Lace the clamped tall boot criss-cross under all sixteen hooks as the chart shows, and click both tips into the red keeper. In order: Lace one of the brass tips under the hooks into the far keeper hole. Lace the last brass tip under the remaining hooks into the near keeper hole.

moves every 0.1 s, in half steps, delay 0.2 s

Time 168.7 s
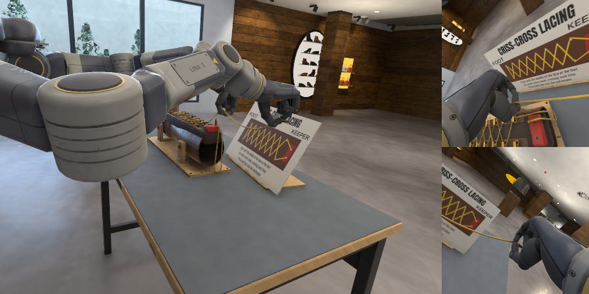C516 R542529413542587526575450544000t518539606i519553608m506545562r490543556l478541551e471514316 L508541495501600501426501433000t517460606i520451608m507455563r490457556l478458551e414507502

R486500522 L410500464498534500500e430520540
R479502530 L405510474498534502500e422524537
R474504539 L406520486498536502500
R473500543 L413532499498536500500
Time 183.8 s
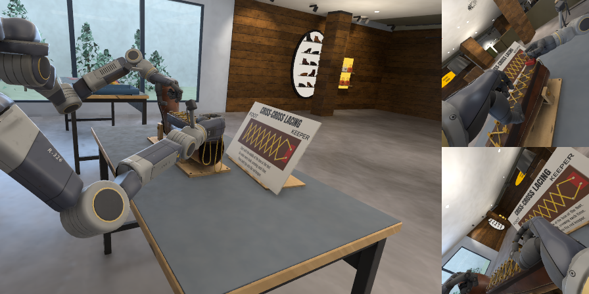C516 R495541484478486597598499522000t518539606i519554609m506545562r490543556l478541551e449565359 L457540517533594489411534531022t517479606i517428608m506456575r490460566l478461559e357541510

hold
hold
hold
hold
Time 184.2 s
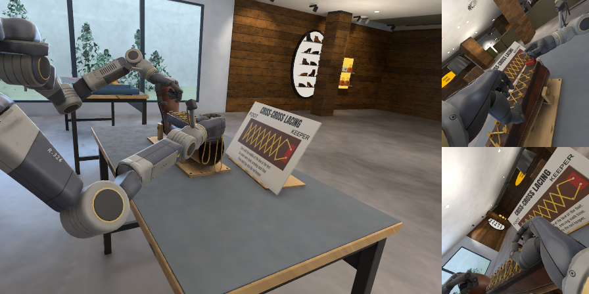C516 R495541483478486597598499522000t518539606i519554609m506545562r490543556l478541551e449565359 L457540517533594489411534531022t517479606i517428608m506456575r490460566l478461559e357541510

hold
hold
hold
hold
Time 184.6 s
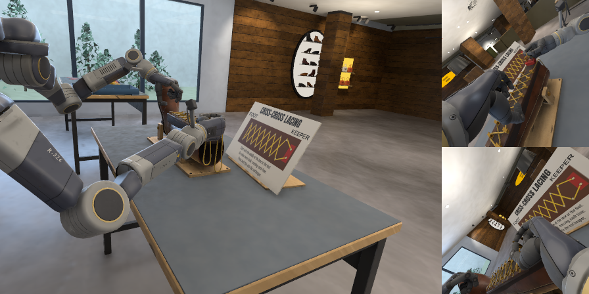C516 R495541483478486597598499522000t518539606i519554609m506545562r490543556l478541551e449565359 L457540517533594489411534531022t517479606i517428608m506456575r490460566l478461559e357541510

hold
hold
hold
hold
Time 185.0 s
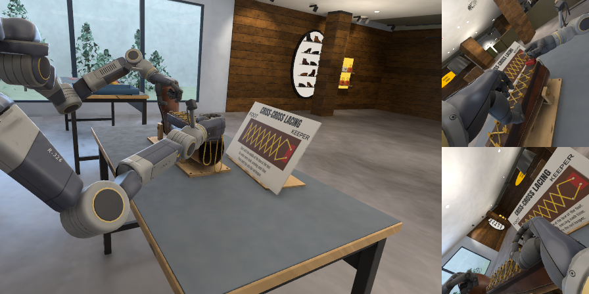C516 R495541483478486597598499522000t518539606i519554609m506545562r490543556l478541551e449565359 L457540517533594489411534531022t517479606i517428608m506456575r490460566l478461559e357541510

hold
hold
hold
hold
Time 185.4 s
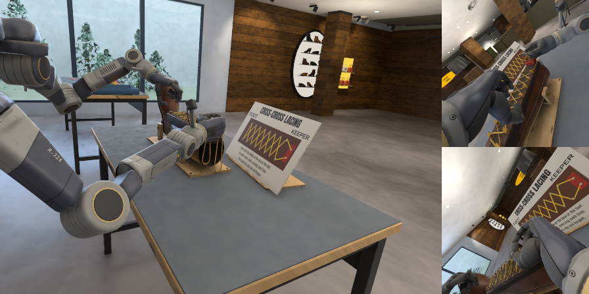C516 R495541483478486597598499522000t518539606i519554609m506545562r490543556l478541551e449565359 L457540517533594489411534531022t517479606i517428608m506456575r490460566l478461559e357541510

hold
hold
hold
R495502494502500504500
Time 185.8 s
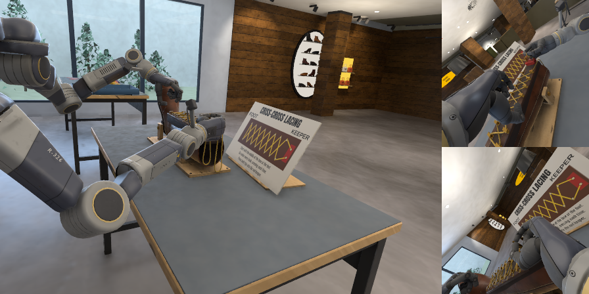C516 R495541483478486597598499522000t518539606i519554609m506545562r490543556l478541551e449565359 L457540517533594489411534531022t517479606i517428608m506456575r490460566l478461559e357541510

R495506492503500506500
R495506494503500506500
R498504496
R498508496498500500500
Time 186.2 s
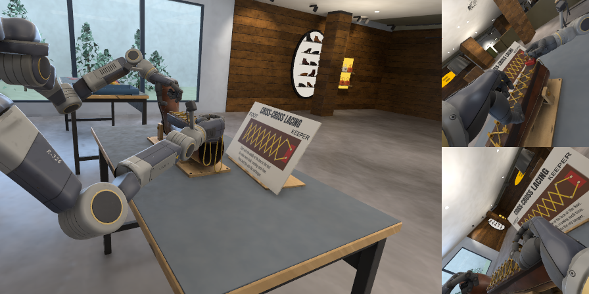C516 R494542483478485597598501522000t518539606i519554609m506545562r490543556l478541551e449566359 L457540517533594489411534531022t517479606i517428608m506456575r490460566l478461559e357541510

R500510496496500498500
R498510498494500497500
R498512498492500497500
R498516496492500499500
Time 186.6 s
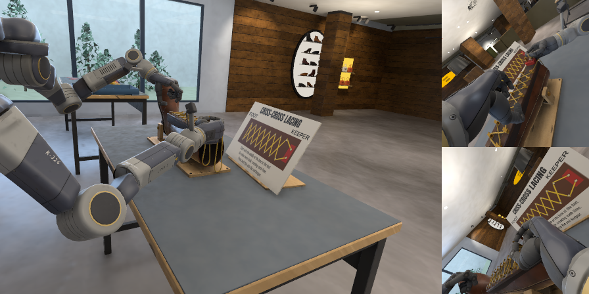C516 R494543483479485597598502522000t518539606i519554609m506545562r490543556l478541551e448566358 L457540517533594489411534531022t517479606i517428608m506456575r490460566l478461559e357541510

R500520496494500501500 L500498498
R500522496
R500524498
hold
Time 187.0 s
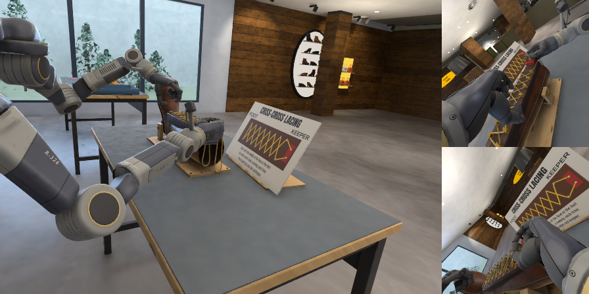C516 R494544483478490597598501522000t518539606i519554609m506545562r490543556l478541551e448566358 L457540517533594489411534531022t517479606i517428608m506456575r490460566l478461559e357541510

hold
hold
hold
hold
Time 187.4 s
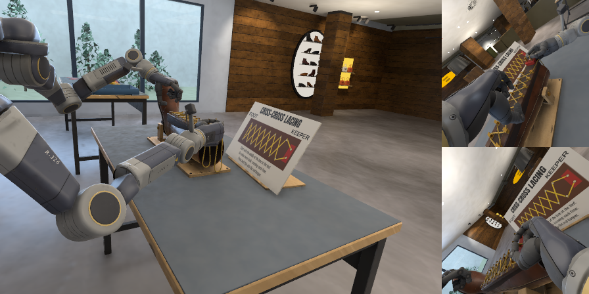C516 R494546483478490597598501522000t518539606i519554609m506545562r490543556l478541551e448566358 L457540517533594489411534531022t517479606i517428608m506456575r490460566l478461559e357541510

hold
hold
hold
hold
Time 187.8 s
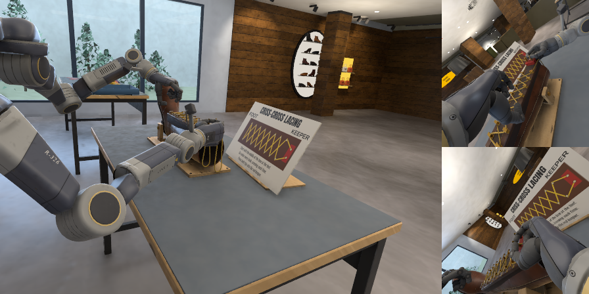C516 R494546483478490597598501522000t518539606i519554609m506545562r490543556l478541551e448566358 L457540517533594489411534531022t517479606i517428608m506456575r490460566l478461559e357541510

hold
hold
hold
R500510496t503523483 Lt499503500i499496500
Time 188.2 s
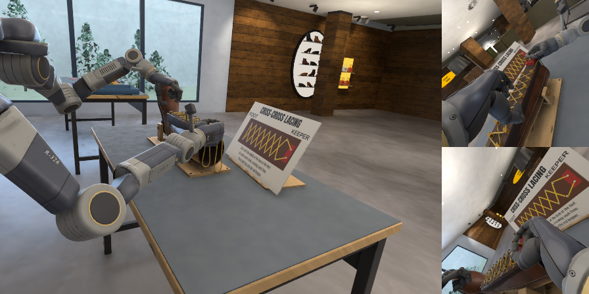C516 R494546483478490597598501522000t518539606i519554609m506545562r490543556l478541551e448566358 L457540517533594489411534531022t517479606i517428608m506456575r490460566l478461559e357541510

R498506496t502517488i504484487m500499503r500499502l500500501 Lt498509505i498490505
R500504496t500503498i500497495m500499506r500499503l501498505
R498502498498500500500t500493501i499508499m500498507r500498508 Lt499506504
Rt500491501i499509499m500500504l501499506 Li500499501
R499498494t499491502i499509500m500500502
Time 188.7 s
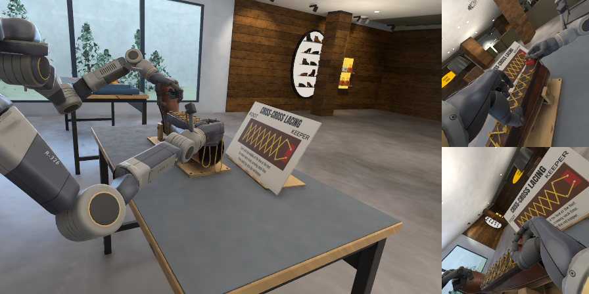C516 R494546483478490597598501522000t518539606i519554608m506544565r490542558l478541553e448566358 L457540517533594489411534531033t515486610i515419612m506456575r490460566l478461559e357541510

R500494486t499497500i499503500m500500503r500500502l500500503
R503490474r500500502 L496496496500498498500
R507484455t500501499m500500502 L485484492497496494500
R509476439t500495500i500504500m500500502r500499501 L474472485497494488500e473512489
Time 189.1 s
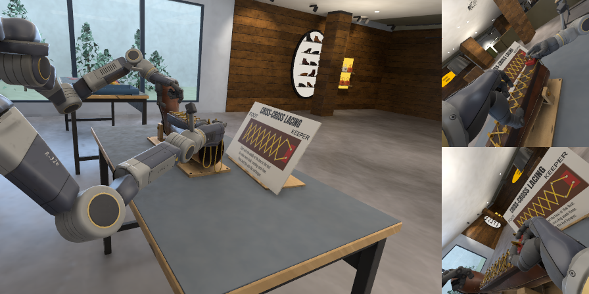C516 R495546481479491597598502522008t517530607i518564607m506543571r490541565l479539559e448567356 L457540517533594489411535531036t515488612i515418613m506456575r490460566l478461559e356541510

R509464421t499488501i498513500m500500502 L468468479496494484500e468516485
R510454408t497485504i497517505 L468468479494494485500
R513452402t498487505i498513505 L468466481494494485500
R514454404 L470468483497494486500
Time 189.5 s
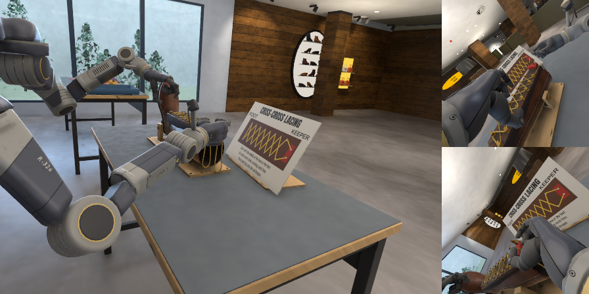C516 R497541469479491597598502521016t517525607i517569608m506543573r490540566l479539560e449567346 L453535514540591489413542527036t515488612i515418613m506456575r490460566l478461559e351544508

R510462423 L476474486497496488500
R504472445 L483482488497498492500
R501486472t500499500e511480469 L489490493498498496500
Re509488487
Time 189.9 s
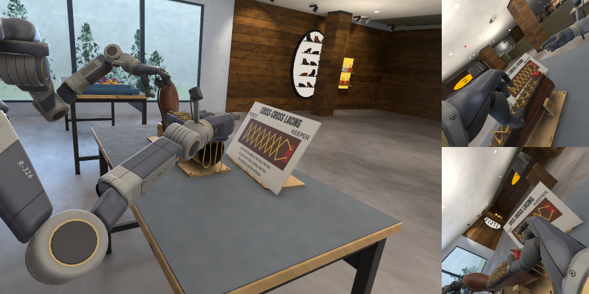C516 R500532450479491597598502521035t515513612i515582613m506543574r490540566l479539560e452563329 L447528511550586488417551522036t515488612i515418613m506456575r490460566l478461559e347548504

R498496498
hold
hold
hold
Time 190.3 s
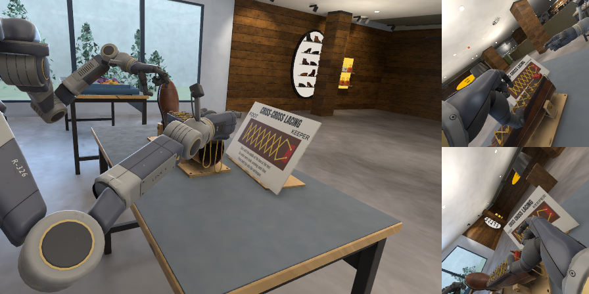C516 R501530446479491597598502522036t515512612i515582613m506543574r490540566l479539560e453561325 L446527510552585487418553520036t515488612i515418613m506456575r490460566l478461559e346549503

L500498496
hold
hold
hold
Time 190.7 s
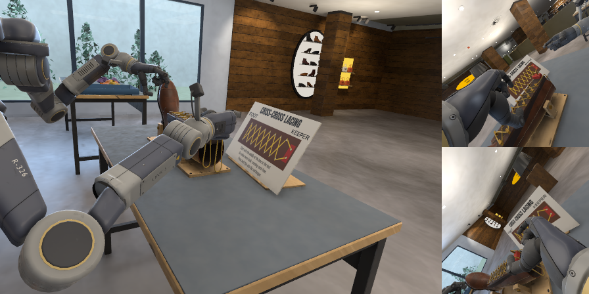C516 R501530446478491597598502522036t515512612i515582613m506543574r490540566l479539560e453561325 L446527510551585487418553520036t515488612i515418613m506456575r490460566l478461559e346549503

L498498496
hold
hold
hold
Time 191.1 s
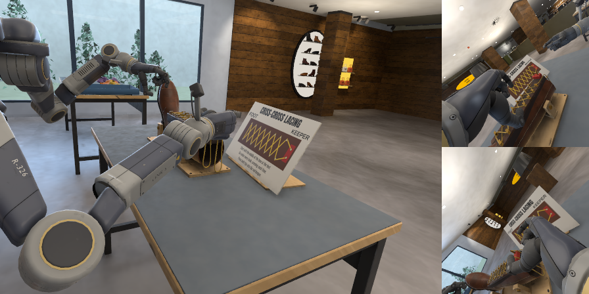C516 R501530446478491597598502522036t515512612i515582613m506543574r490540566l479539560e453561325 L446527510551585487418553520036t515488612i515418613m506456575r490460566l478461559e346549503

done
